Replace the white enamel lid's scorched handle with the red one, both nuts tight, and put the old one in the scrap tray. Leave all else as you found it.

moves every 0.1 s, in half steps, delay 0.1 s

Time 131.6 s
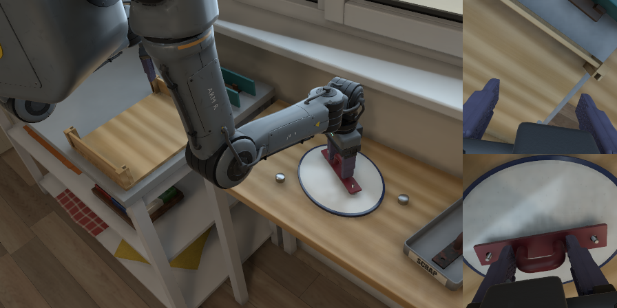C542 R539708452500600500529500404076e476630390 L430671515500600500593500463094e370627448

hold
R500484500
R501456502
R490438503500490500464
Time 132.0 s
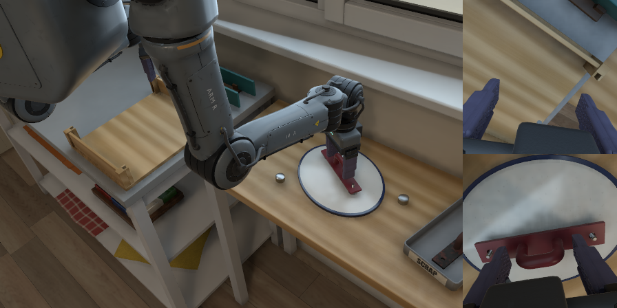C542 R538703452500600500529500404076e475630390 L430671515500600500593500463094e370627448

R472434504500472500500
R452450505500450500500
R432476508498432501500
R422494509498420501500
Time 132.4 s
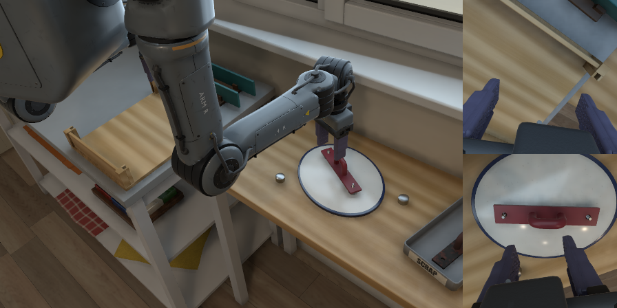C542 R528693453500600500561500421040e469630385 L430671515500600500593500463094e370627448

R420500510500418500500
R420502510501418502500
R422502509499418502500
R428514509500426500500
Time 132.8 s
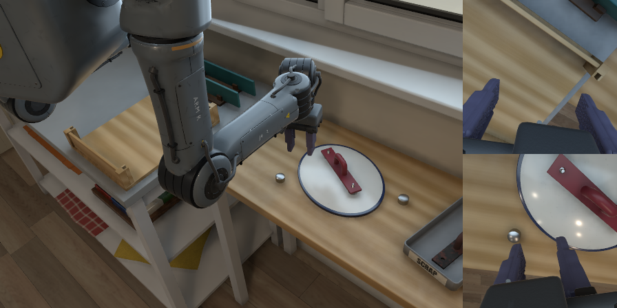C542 R510693455500600500596500473040e465629379 L430671515500600500593500463094e370627448

R438534509500438500500
R457550503501458502500
R482556503501480502500
R496544501e537498498
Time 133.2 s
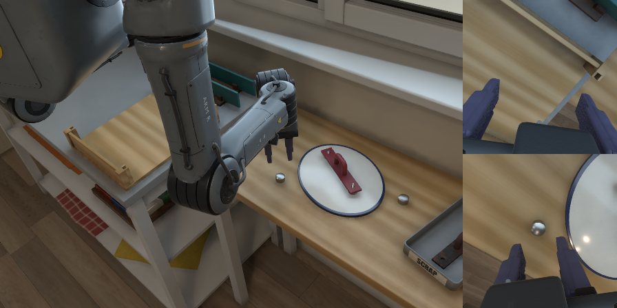C542 R501703456500600500600500507040e472629375 L430671515500600500593500463094e370627448

R500520500
hold
hold
R500500500
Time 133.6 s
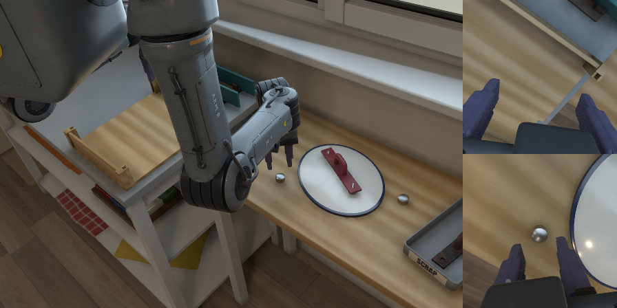C542 R501705456500600500600500506040e474629375 L430671515500600500593500463094e370627448

R500516500
R498544499
R499558498
R501554498
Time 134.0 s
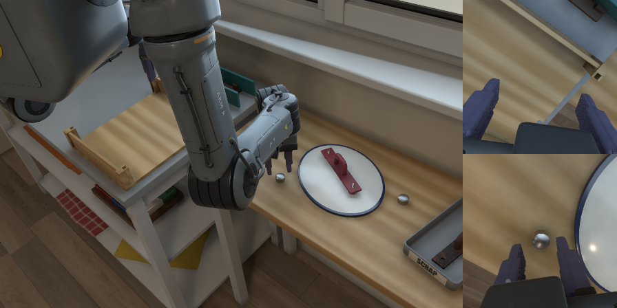C542 R500713456500600500600500506040e479628375 L430671515500600500593500463094e370627448

R500536500
R500516500
hold
hold
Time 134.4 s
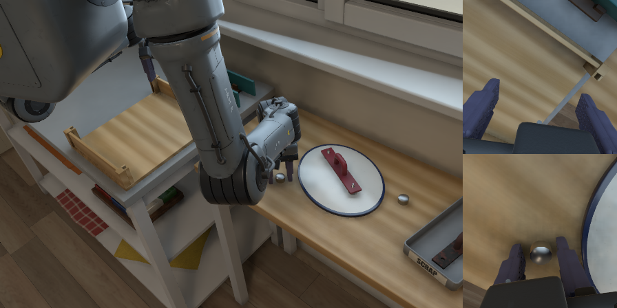C542 R501718456500600500600500506040e482628376 L430671515500600500593500463094e370627448

R500500500500498500460
hold
hold
hold
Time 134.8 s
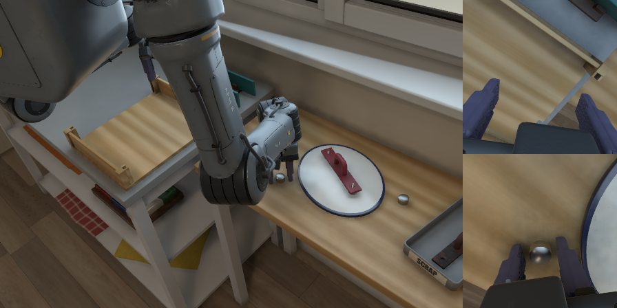C542 R501718456500600500600500507028e482628376 L430671515500600500593500463094e370627448

hold
hold
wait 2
R498470501
R498440501
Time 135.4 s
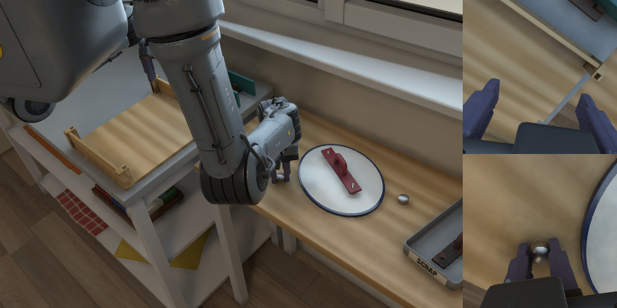C542 R501717456500600500600500507024e481628376 L430671515500600500593500463094e370627448

R500424500
R502418501500498500500
R514422505500484500500
R531434508498466501500
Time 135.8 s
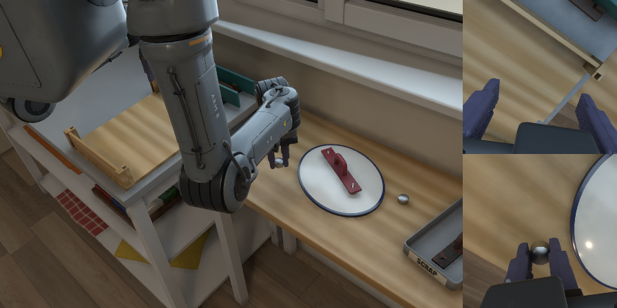C542 R501700456500600501600500509024e470629376 L430671515500600500593500463094e370627448

R552458517498442499500
R565484524499426498500
R571496524500420500500
R571498524500418500500
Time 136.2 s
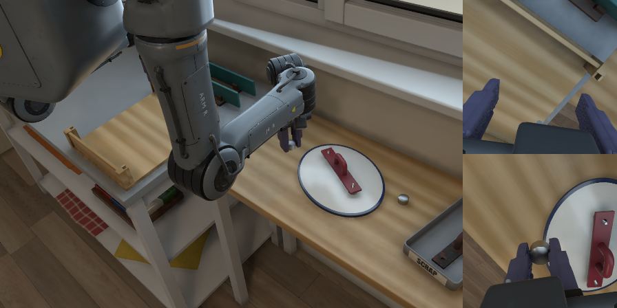C542 R513693460500600500584500554024e473630389 L430671515500600500593500463094e370627448

R569498525500418500500
R568498523500420500500
R562498522500430500500e564488530
R550500517500444500500e545490521
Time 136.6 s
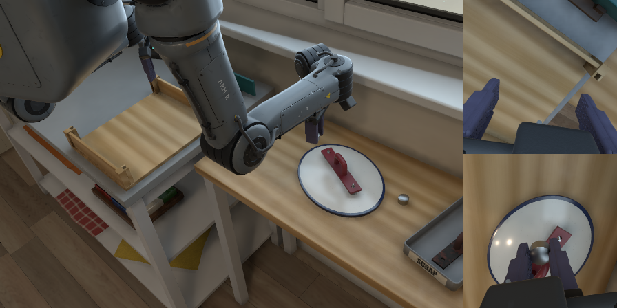C542 R528692465500600500537500593024e488627399 L430671515500600500593500463094e370627448

R525500510500468500500e523494508
R509498502e506498500
R500500500499498498500e501500498
hold
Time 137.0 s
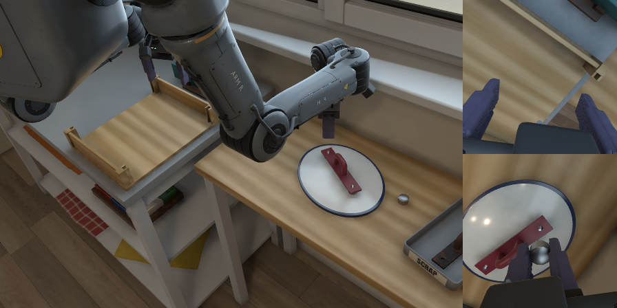C542 R534692467500600500517500598024e491626400 L430671515500600500593500463094e370627448

hold
R501524502
R501548502
R503554497
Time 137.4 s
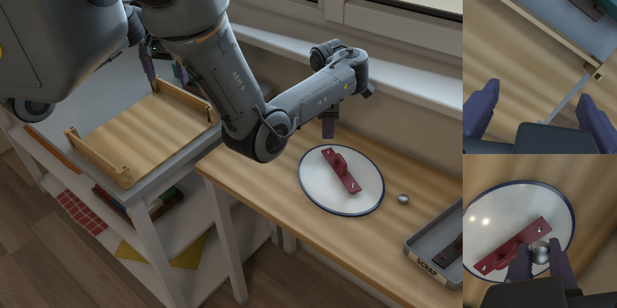C542 R533696468500600499517501599024e496626397 L430671515500600500593500463094e370627448

R501550498502500501500
R499538498
R500524500
R500516500
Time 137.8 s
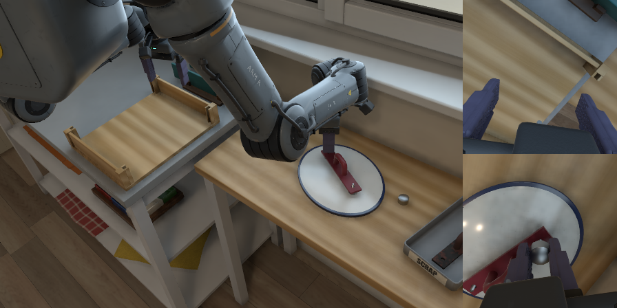C542 R534706467500600500517500599024e500624395 L430671515500600500593500463094e370627448

R500512500
R500508500
hold
hold
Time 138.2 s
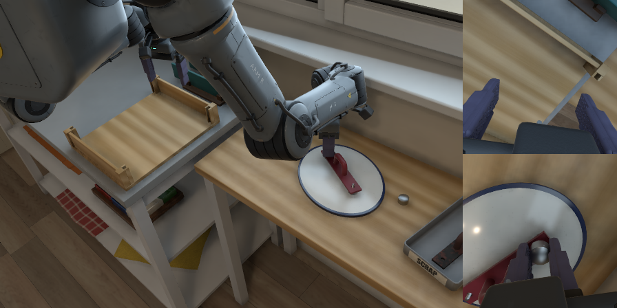C542 R534708467500600500517500599024e501624395 L430671515500600500593500463094e370627448

R502498501500548500500
R502498501500596500500
R496498501500612500500
R498498501500614500500
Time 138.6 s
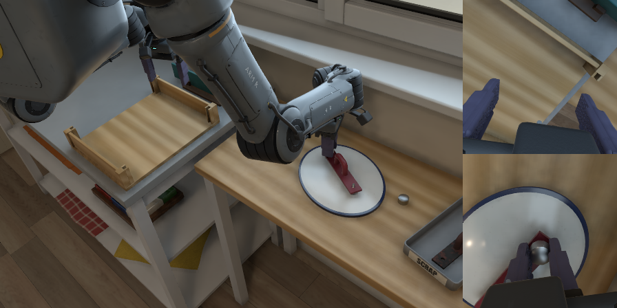C542 R534708467500600500560500580024e493626395 L430671515500600500593500463094e370627448

R500498500500612500500
R500498500500612500500
R500498500500614500500
R501498502500614500500
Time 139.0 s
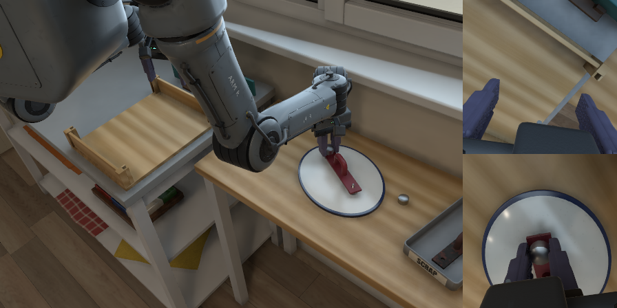C542 R534708467500600500600500506024e484628396 L430671515500600500593500463094e370627448

R499498502500612500500
R499498502500612500500
R500498500500612500500
R500498500500612500500
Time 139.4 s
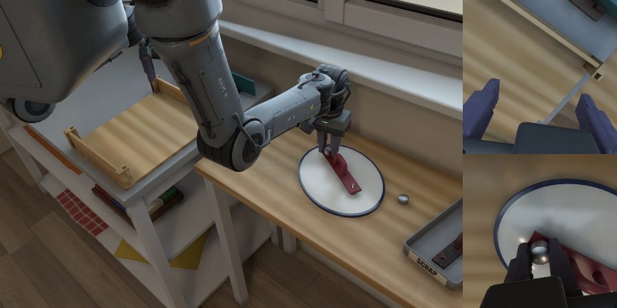C542 R534708467500600500569500427024e478629400 L430671515500600500593500463094e370627448

R501498502500612500500
R501498502500612500500
R501498502502612499500e481492543
R499498502502612499500
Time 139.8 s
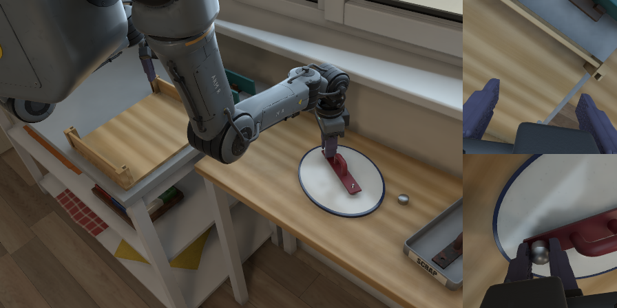C542 R534708467500600500489500401024e474628407 L430671515500600500593500463094e370627448

R499498502501612502500
R501498502500602500510
R501498502500562500508
R501498502500522500500
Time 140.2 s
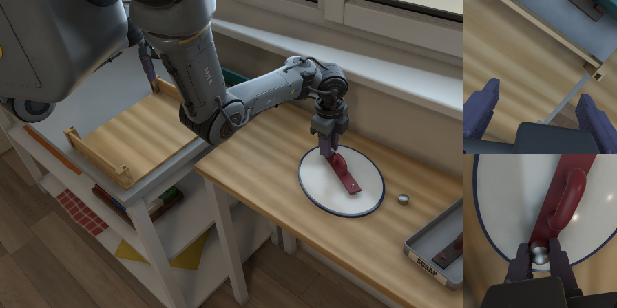C542 R534708467500600500422500438024e471625416 L430671515500600500593500463094e370627448

hold
hold
hold
R500500500500490500500
